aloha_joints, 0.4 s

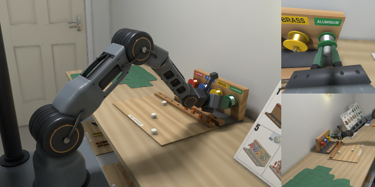R joints -13 45 90 -148 30 -39, 733 104 886, 94 -5 -32, 4 -97 26, 21. Torso joints 402. Base. Camera -4 -639 1314, 40 84 -37, 90 -43 2
[-0.225, 0.787, 1.579, -2.591, 0.518, -0.674, 0.22, 0.402, 0.000, 0.000, 0.000]

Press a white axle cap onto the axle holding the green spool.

[-0.220, 0.827, 1.521, -2.582, 0.499, -0.689, 0.00, 0.402, 0.000, 0.000, 0.000]
